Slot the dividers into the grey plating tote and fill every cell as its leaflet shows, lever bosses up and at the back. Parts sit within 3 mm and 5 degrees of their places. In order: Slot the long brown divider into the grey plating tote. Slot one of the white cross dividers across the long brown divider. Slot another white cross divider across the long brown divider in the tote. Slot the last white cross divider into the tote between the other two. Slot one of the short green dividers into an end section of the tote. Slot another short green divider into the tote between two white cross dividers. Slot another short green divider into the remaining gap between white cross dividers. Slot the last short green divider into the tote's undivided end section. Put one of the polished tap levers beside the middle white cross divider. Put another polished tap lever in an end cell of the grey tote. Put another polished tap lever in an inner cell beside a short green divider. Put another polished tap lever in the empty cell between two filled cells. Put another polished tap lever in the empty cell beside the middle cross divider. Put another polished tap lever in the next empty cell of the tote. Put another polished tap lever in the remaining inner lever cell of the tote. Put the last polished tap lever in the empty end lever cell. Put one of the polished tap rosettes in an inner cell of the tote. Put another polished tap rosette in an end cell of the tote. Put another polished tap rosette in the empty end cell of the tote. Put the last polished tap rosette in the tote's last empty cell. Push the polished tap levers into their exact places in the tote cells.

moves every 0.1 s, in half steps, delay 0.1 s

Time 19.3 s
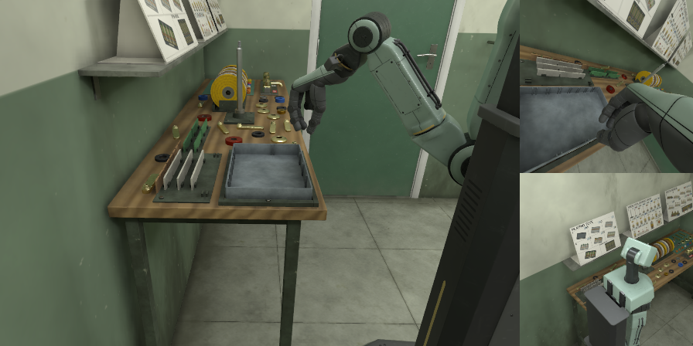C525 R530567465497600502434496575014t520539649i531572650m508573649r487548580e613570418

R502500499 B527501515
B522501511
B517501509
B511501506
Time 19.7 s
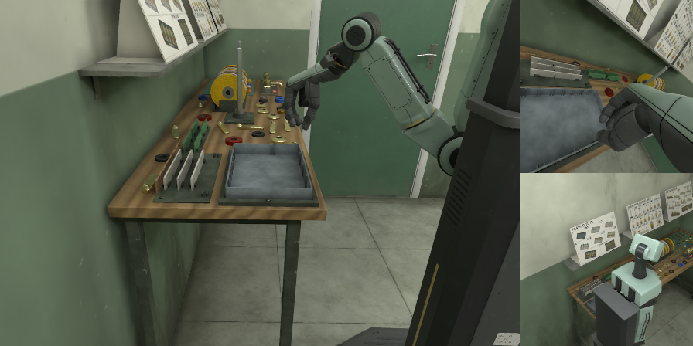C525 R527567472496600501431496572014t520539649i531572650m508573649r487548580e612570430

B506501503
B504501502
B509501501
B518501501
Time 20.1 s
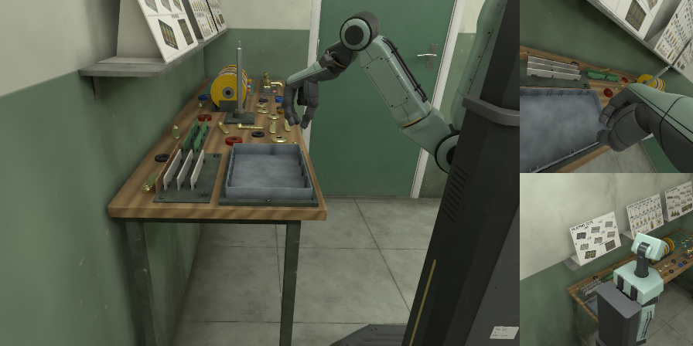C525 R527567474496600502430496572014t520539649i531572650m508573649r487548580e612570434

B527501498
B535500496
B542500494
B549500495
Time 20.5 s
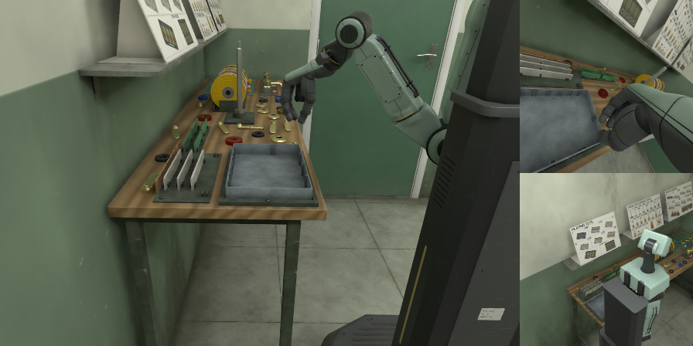C525 R527567487496600502430496571014t520539649i531572650m508573649r487548580e612570445

B553500496
B557500496
B559499495
B561499495
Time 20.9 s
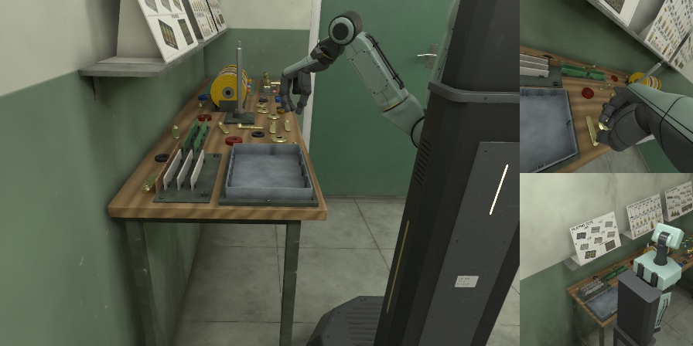C525 R527567511496600502430496571014t520539649i531572650m508573649r487548580e612570468

B560499497
B558499498
B554499499
B549499500
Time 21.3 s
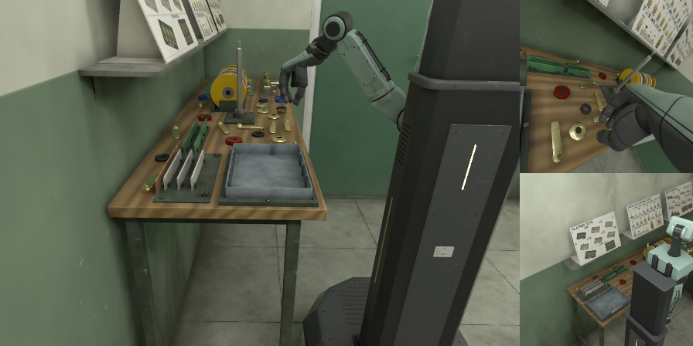C525 R528567538496600501431496572014t520539649i531572650m508573649r487548580e613570494

B544499500
B537499500
B529499501
B520500502
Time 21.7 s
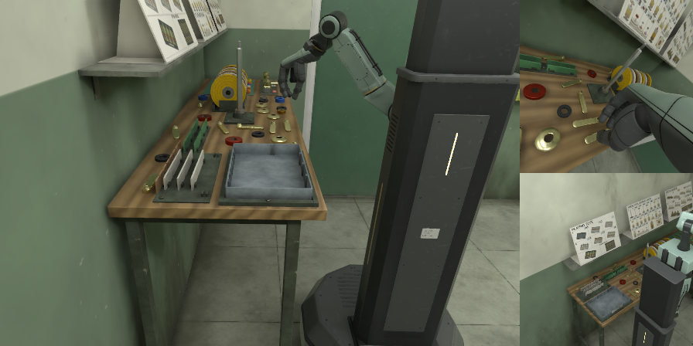C525 R529567557496600501431497572014t520539649i531572650m508573649r487548580e613570514

B511500502
hold
R500498497
hold
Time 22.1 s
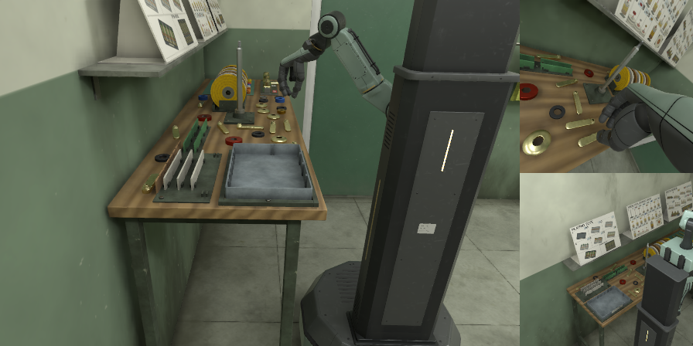C525 R528567560496600501431497572014t520539649i531572650m508573649r487548580e613570520

hold
hold
R484504487500496500500
R464508473500490500500
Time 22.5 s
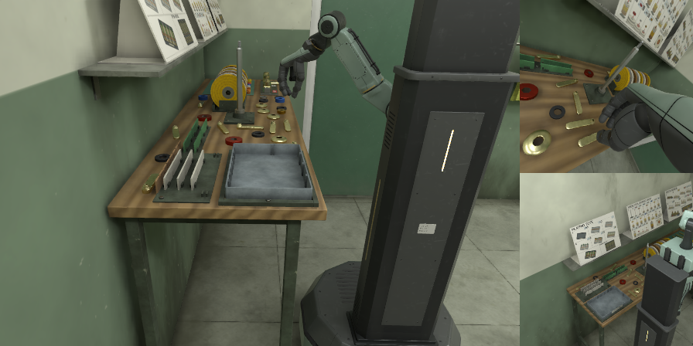C525 R528567560496600502430496572014t520539649i531572650m508573649r487548580e613570519

R447512461500486500500
R433516452501482502500
R416520440501478502500
R405522431500474503500
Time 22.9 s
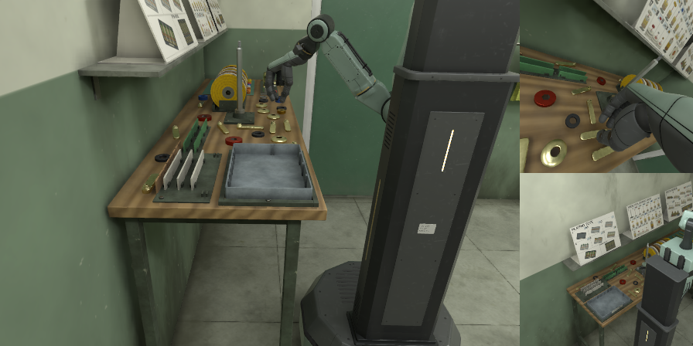C525 R515570551496600502422496563014t520539649i531572650m508573649r487548580e609570520

R399522426500472503500
R397522424500470503500
R397524424500470503500
R399524426500472503500
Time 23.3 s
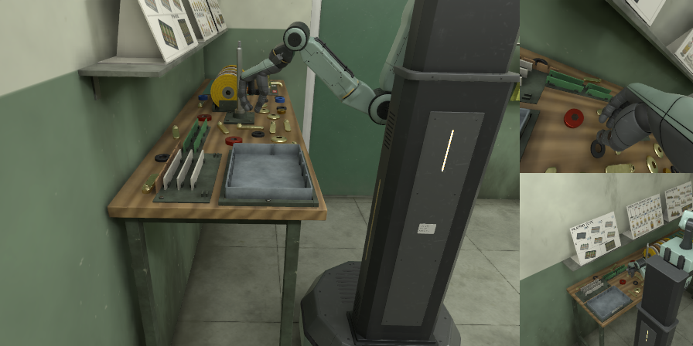C525 R496575536496600502412495548014t520539649i531572650m508573649r487548580e597568519

R399522426500472503500
R399522426500472503500
R397522427498472504500
R399522426500472506500
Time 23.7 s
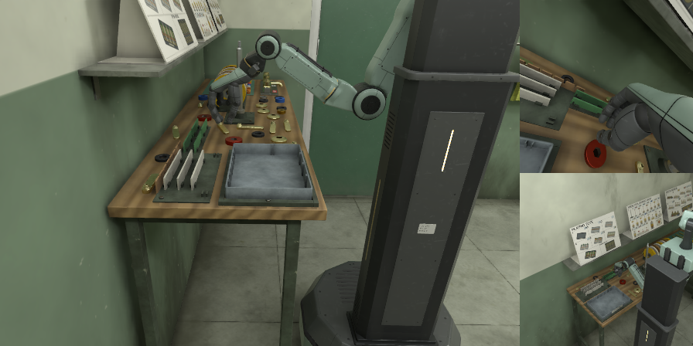C525 R473580520496600502404495528014t520539649i531572650m508573649r487548580e582564517

R408520434500474506500
R420518442498478504500
R435514453500482503500
R448510463500486503500
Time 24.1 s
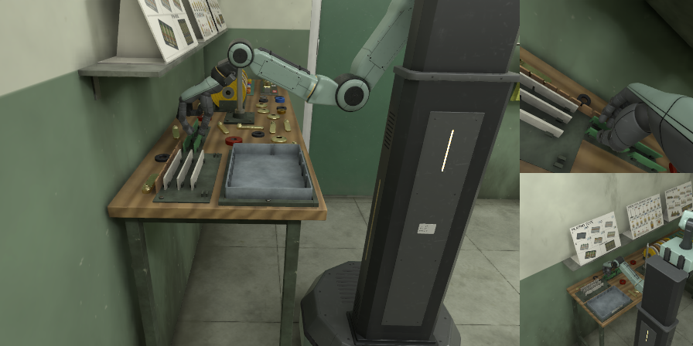C525 R451585504495600500400495507014t520539649i531572650m508573649r487548580e568557514

R465506477498490504500
R481504487498494504500
R492502496
R497500500
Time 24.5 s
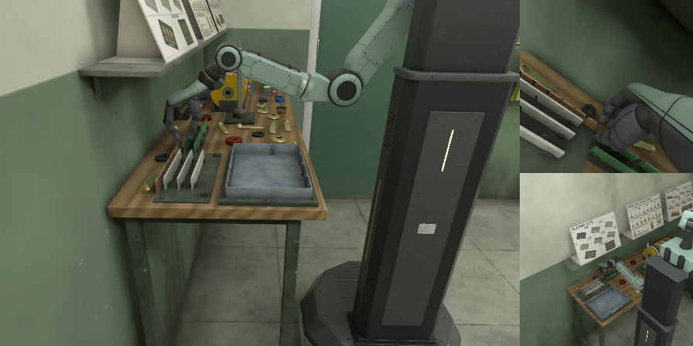C525 R444587499493600500400493501014t520539649i531572650m508573649r487548580e561553512

hold
R500500500500500500500
R502500499
R498500491
R496500485
R494498487500498500500
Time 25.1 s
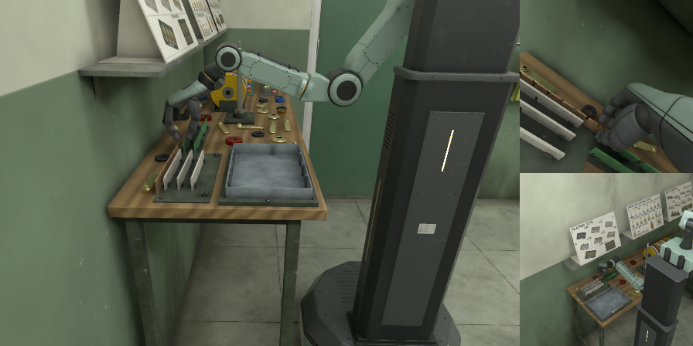C525 R444587499493600500400493501014t520539649i531572650m508573649r487548580e561552512

R495498491
hold
hold
hold
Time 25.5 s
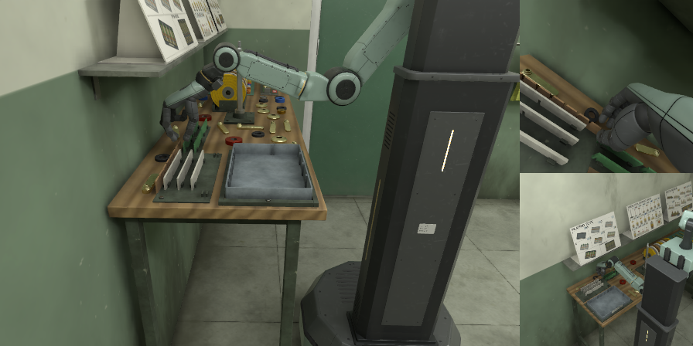C525 R443587496493600500400493500014t520539649i531572650m508573649r487548580e560552511

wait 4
R501506507
R499516511
R497524513
R499528511
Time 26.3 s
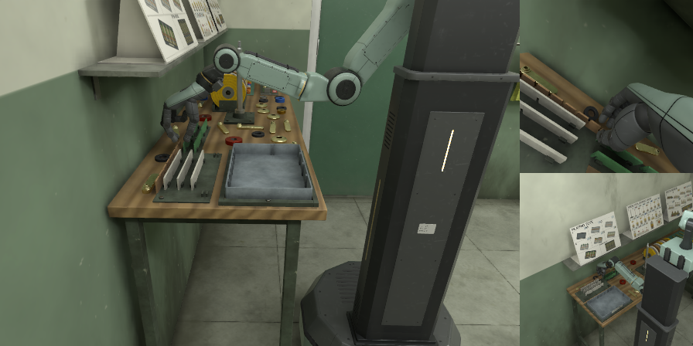C525 R443588498493600500400493500014t520539649i531572650m508573649r487548580e560552512

R501528507
R501522502
R500514500
R500510500
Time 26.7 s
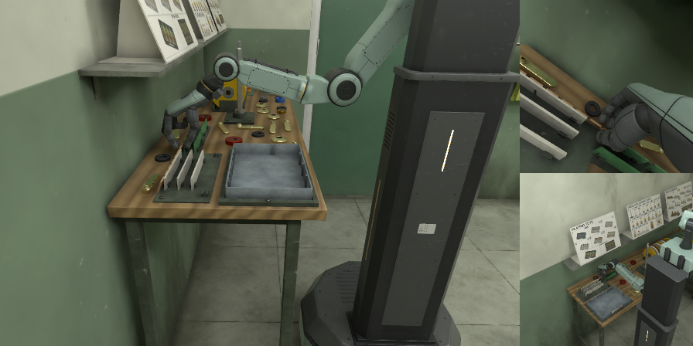C525 R442594499493600500400493500014t520539649i531572650m508573649r487548580e561552512

hold
hold
hold
Rt500502500i500499500m500499500
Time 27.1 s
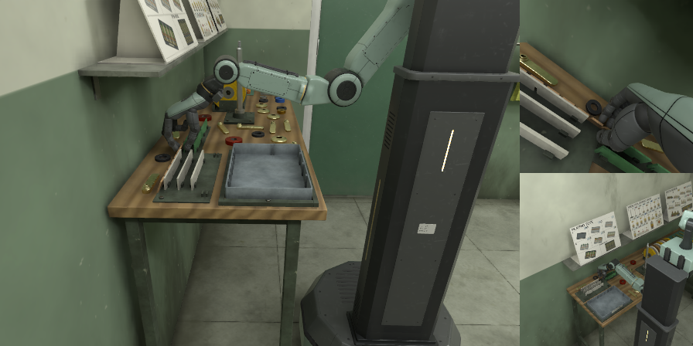C525 R442595499493600500400493500014t520539649i531572650m508573649r487548580e561553512

Rt500506500i500496500m500496500
hold
Rt500505500i500496500m500496500
Rt500505500i500496500m500496500
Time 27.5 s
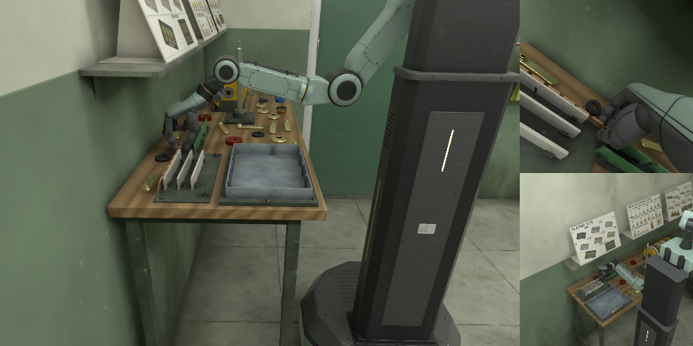C525 R442595499493600500400493500006t520544649i531569650m508570649r487548580e561553512

Rt500505500i500496500m500496500
Rt500501499i500500499m501500500
Rt500508496i499497498m500497498r500500498
Rt501516493i498494497m499494496r500500496
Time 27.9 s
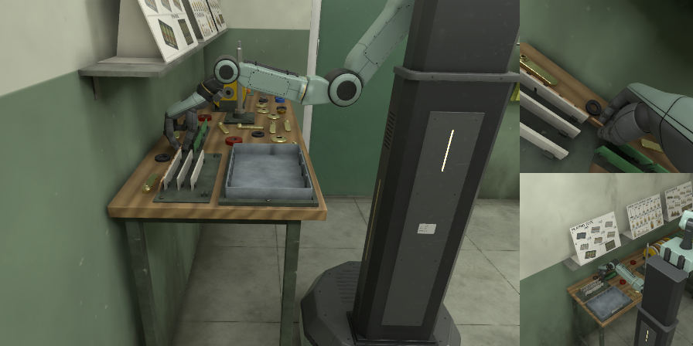C525 R442595499493600500400493500002t520546649i531567650m508567650r487548580e561553512

Rt502520493i498491497m499491496
Rt502517494m499491496r500500496
Ri499490497r500500497
Rm499490495r500500497
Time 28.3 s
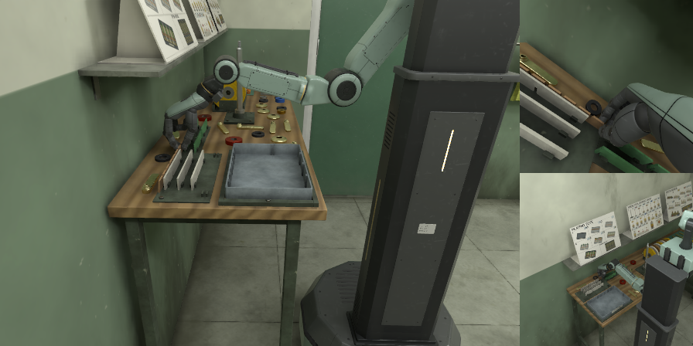C525 R442595499493600500400493500000t520549648i530568649m508568649r487549576e561553512

Rr500501497
Rr500501497
R502496499
R503480500r500501497
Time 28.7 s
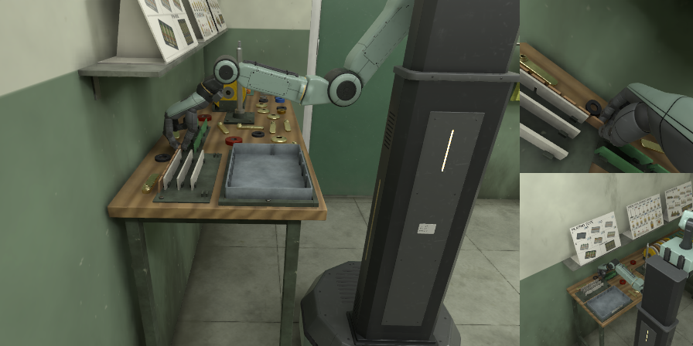C525 R442595499493600500400493500000t520549648i531567650m508567649r487549571e561553512

R504460499501502502500
R513442497501510504500
R529436491502516509500r499502498
R559448487503518510500
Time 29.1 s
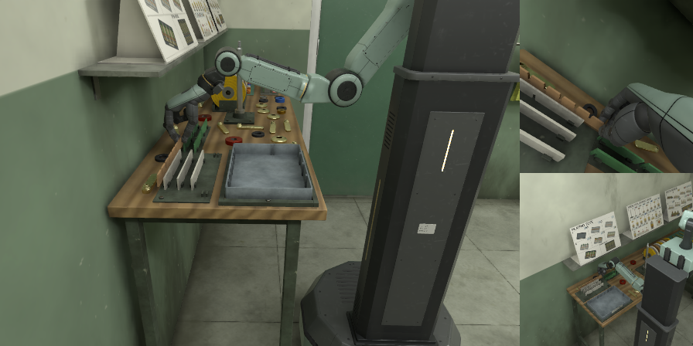C525 R443587499491600500400491503000t520549648i531567650m508567649r487550568e562553512

R591466484502516509500
R611482486502502499500
R619492489502488490500
R620498491501480483500
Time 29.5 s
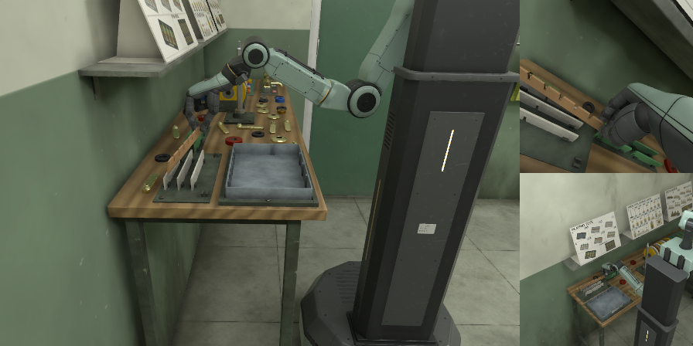C525 R461579496486599503402486512000t520549648i531567650m508567649r486552567e577561510

R621502492502476480500
R621504492500476482500
R621506492500480484500
R613508494499488490500
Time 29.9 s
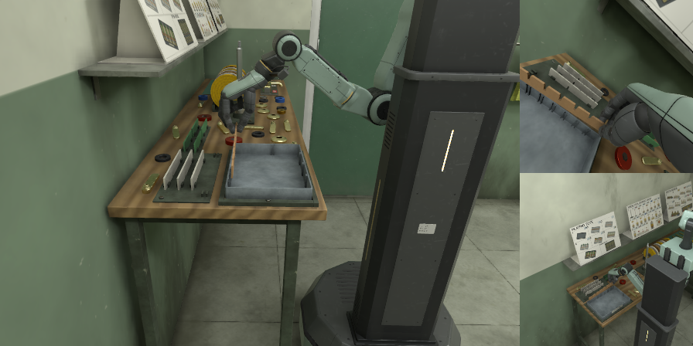C525 R485579494495600503400495498000t520549648i531567650m508567649r486552567e593567513

R600512495499498496500
R580516496500508503500
R560516497498514507500
R537512498498512507500
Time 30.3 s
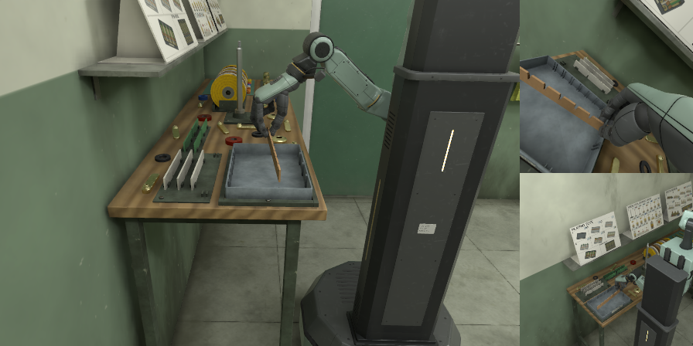C525 R508581493498600502400498492000t520549648i531567650m508567649r486552567e612570516

R518506500500508506500
Ri497490496
R502502499
hold
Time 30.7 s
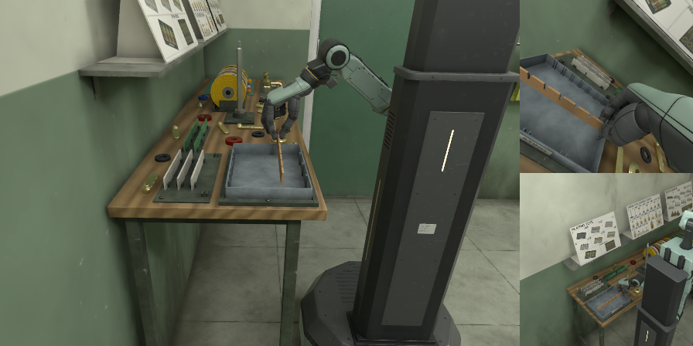C525 R515583493493600502400493500000t520549648i531567650m508567649r486552567e621570518

hold
R500496500
R500494500
R500494500
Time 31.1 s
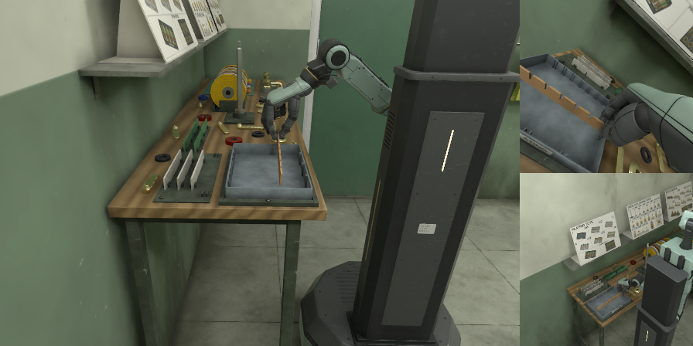C525 R515583493493600502400493500000t520549648i530567650m508567649r486552567e620570518

R500494500
R500494500
hold
Rt502515495
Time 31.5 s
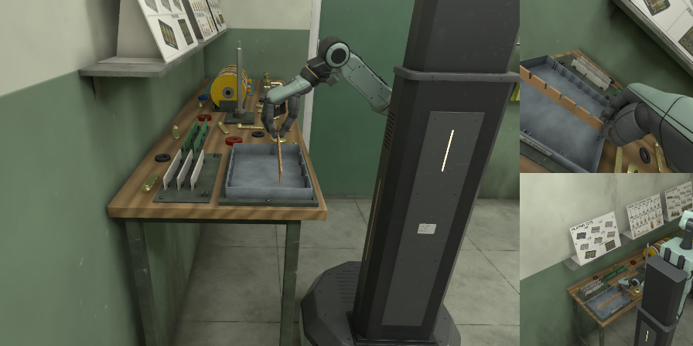C525 R515581493493600502400493500000t520549648i530567650m508567649r486552567e620570518

hold
R497502500
R487508497498500494500
R478514495498500488500
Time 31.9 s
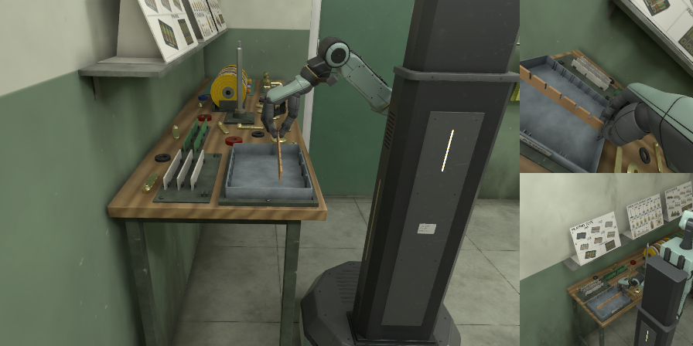C525 R515581492493600502400493500000t520549648i530567650m508567649r486552567e620570518

R482512497
hold
hold
hold
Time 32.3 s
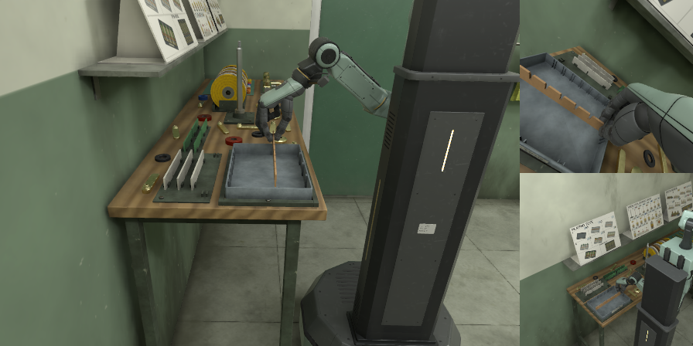C525 R512584492499600501400499500000t520549648i530567650m508567649r486552567e614570516

R500496500
R499492498
R500490500
R501490502
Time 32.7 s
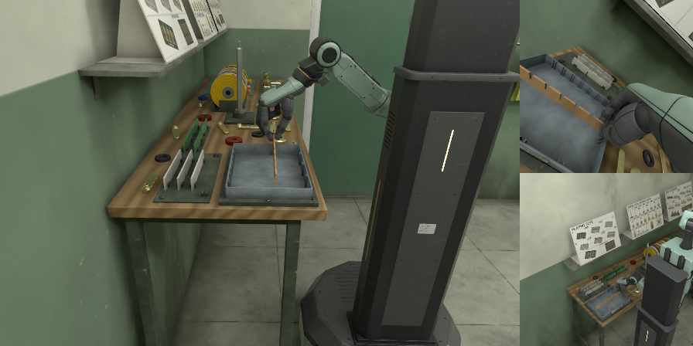C525 R512583492498600501400498500000t520549648i530567650m508567649r486552567e614570516

hold
R500498500
hold
hold
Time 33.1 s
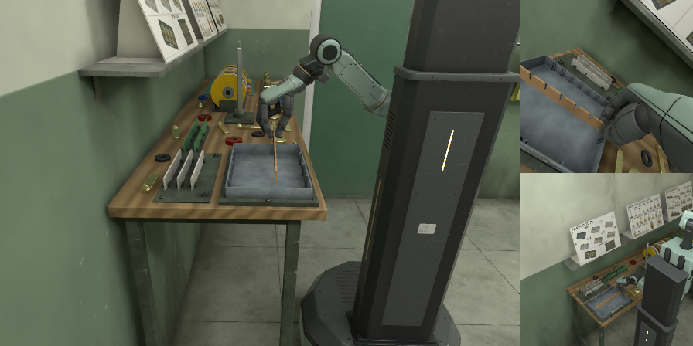C525 R512581492498600501400498500000t520549648i530567650m508567649r486552567e613570516

R500508503497498500500
R498514504494498500500
R500514503
R500510500500498500500
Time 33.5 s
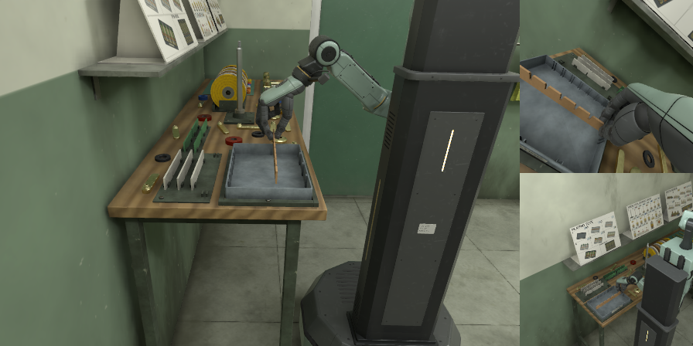C525 R512583492499600499400499499000t520549648i530567650m507567649r486552567e614570516

R500508500503498500500
R500506500503500500500
R500506494
R501506492
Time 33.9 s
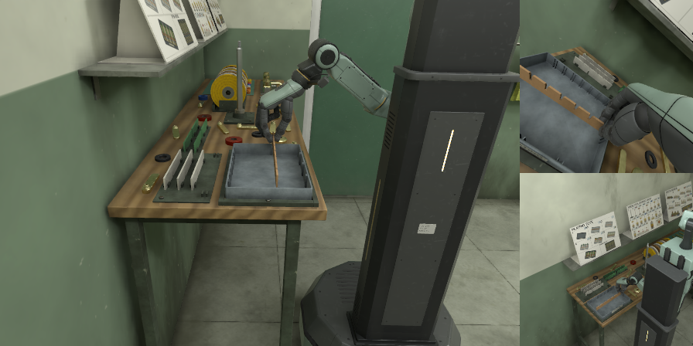C525 R512585492499600500400499499000t520549648i530567650m507567649r486552567e615570517

R500508494
R500512500496500501500
R500514503494500500500
R501512504494500500500
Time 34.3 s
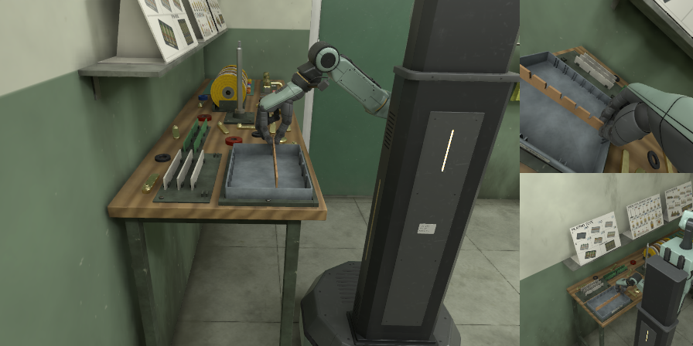C525 R512587491498600499400498499000t520549648i530567650m507567649r486552567e616570517

hold
hold
R500500500
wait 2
R500504503
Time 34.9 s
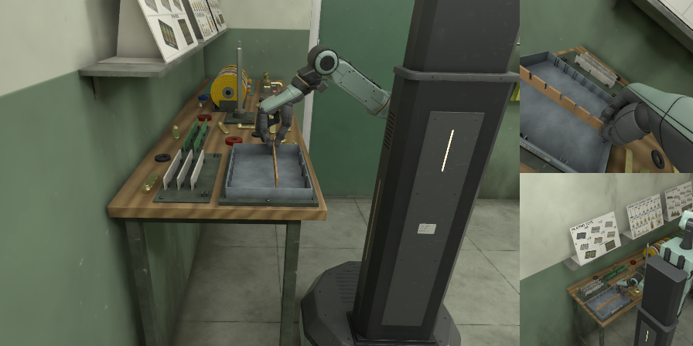C525 R512589492498600496400498499000t520549648i530567650m507567649r486552567e618570517

R500510503
R500512503
R500510503
R501512502
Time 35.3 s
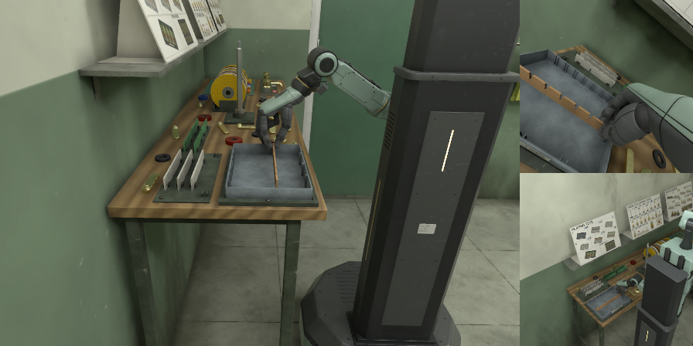C525 R512590492498600496400498499000t520549648i530567650m507567649r486552567e618570517

R501512502
R501512502
R500510500
R500510500
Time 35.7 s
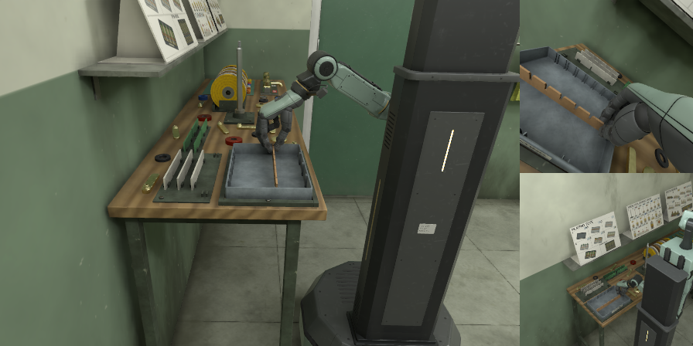C525 R512593492499600496400499499000t520549648i530567650m507567649r486552567e620570518

R500512500t501514494i499489495
R500510500
R500508500
hold
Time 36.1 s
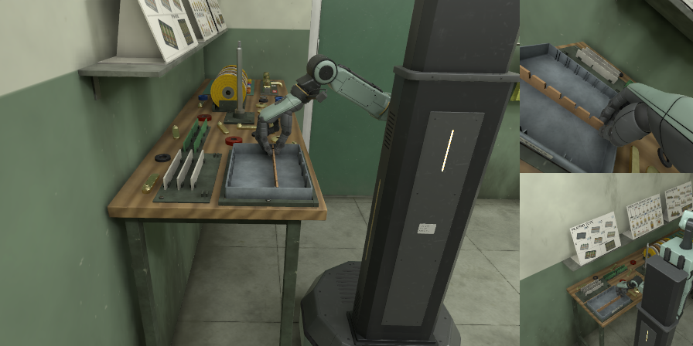C525 R512595492499600496400499499000t520548648i531566649m507566649r486552567e620570518

R500502500
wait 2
Rt501509497i498495498m500496498
Rt500501500i500499500m500499500
Rt500499500i500501500m500501500
hold
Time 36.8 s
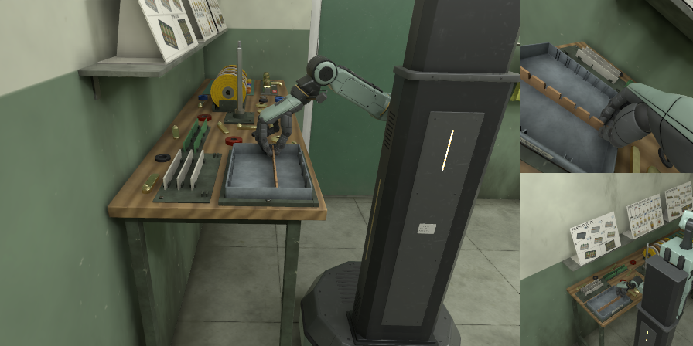C525 R512595492498600496400498499001t519547648i531567649m508567649r486552567e621570518

Rt500500499i500501500m500501500
Rt500499500i500501500m500501500
Rt500497500i500504500m500504500
Rt500497500
Rt500497500i500502500m500502500r500499502
Rt500497500i500501500m500501500r500499506
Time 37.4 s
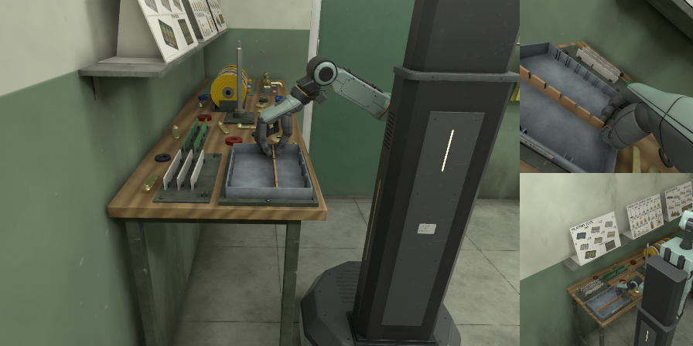C525 R512596492499600496400498499006t519544648i531570649m508570649r486552567e621570518

R500498500t500497501i500501501m500501501r500499506
Rr500499506
Rr501499506
R500498500r501498505
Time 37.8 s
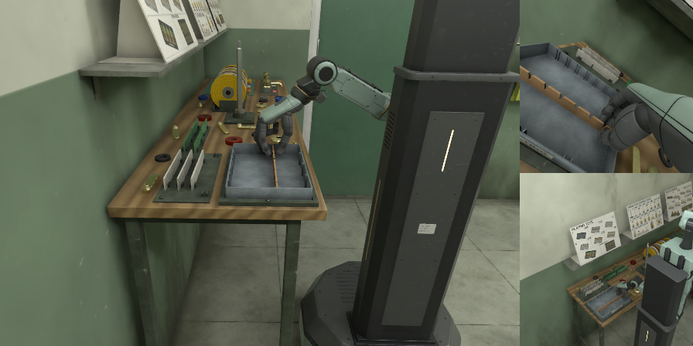C525 R512596492498600496400498499013t519540649i531572650m508572650r486551573e621570518

R500490500m501501500r500498504
R496472498r500499502
R482462491500498506500
R459462479498496510500
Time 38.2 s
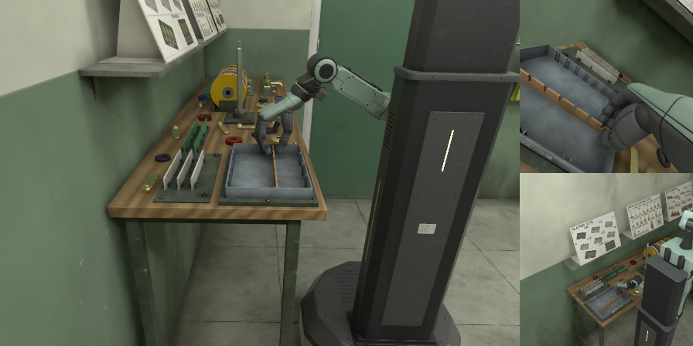C525 R511593492498600496400498499013t519540649i531572650m508573650r486548579e619570518

R432470469496494517500
R407480458494490524500
R394488451494490524500
R388494448497494518500
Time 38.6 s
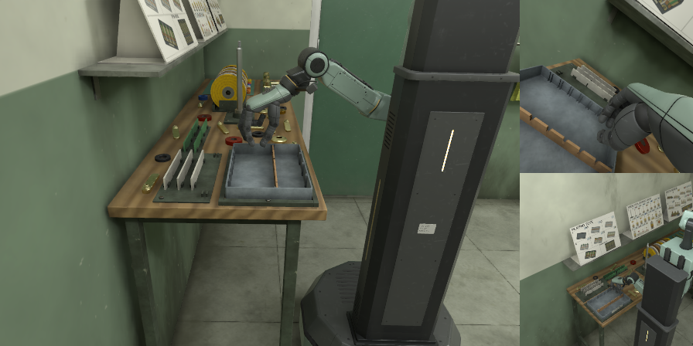C525 R497586486487599493401486494014t519540649i531572650m509573650r487549579e610570515

R389500449501500510500
R399506451503506497500
R413510458507510489500
R430512467508510485500
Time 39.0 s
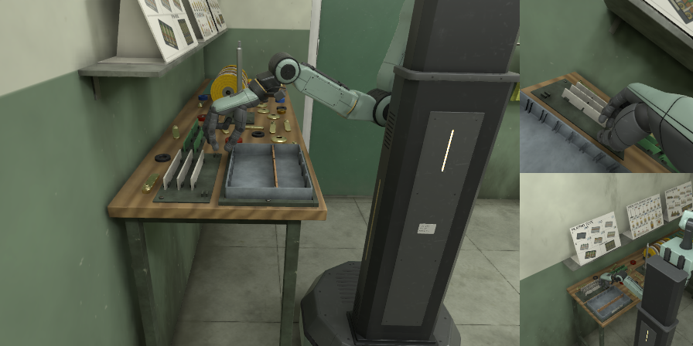C525 R473586475481598493402481493014t519540649i531572650m509573650r487549579e590566509

R448510476507510486500
R469508484504508489500
R484506493502504493500
R493502498
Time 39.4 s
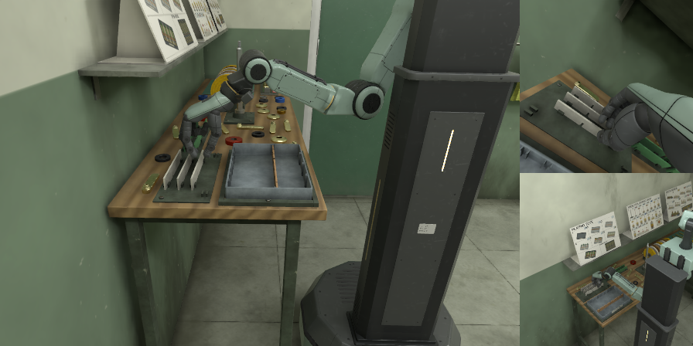C525 R461588469492600499400492499014t519540649i531572650m509573650r487549579e574559502

hold
hold
R500512500
R500522500
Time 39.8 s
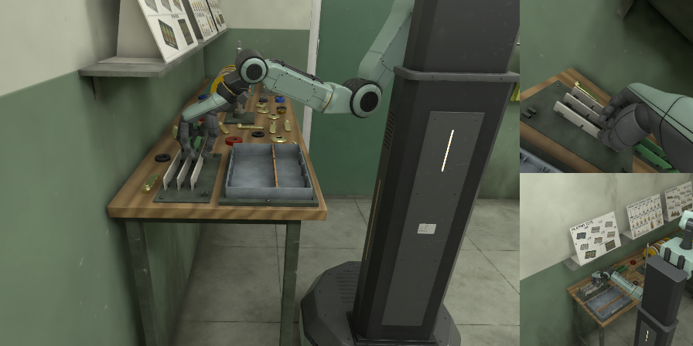C525 R460589469493600499400493500014t519540649i531572650m509573650r487549579e572558501

R500524500
R500518500
R500512500
R500508500
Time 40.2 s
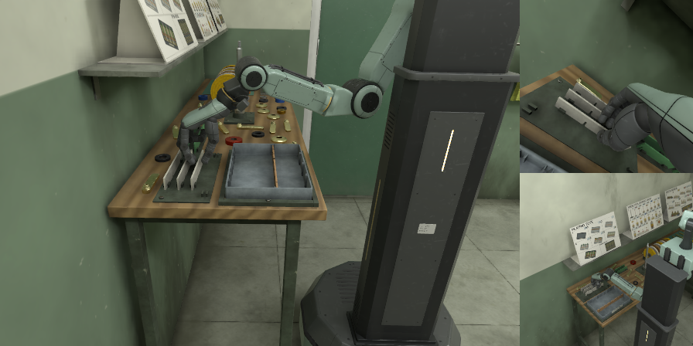C525 R460593469493600499400493500014t519540649i531572650m509573650r487549579e573558502

hold
Rm499500500
R500506500
hold
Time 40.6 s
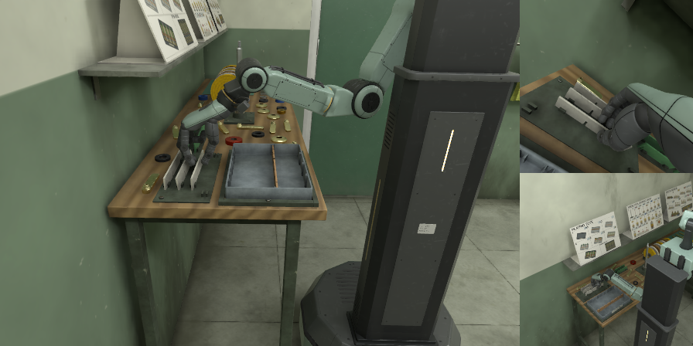C525 R460593469492600499400492500013t519540649i531572650m508572649r487549579e573558502

Rt500502500i500497500m500499501
R501506502t500505500i500494500m500496501
Rt500505500m500496500
Rt500505500i500494500m500495500
Rt500505500i500494500m500495500
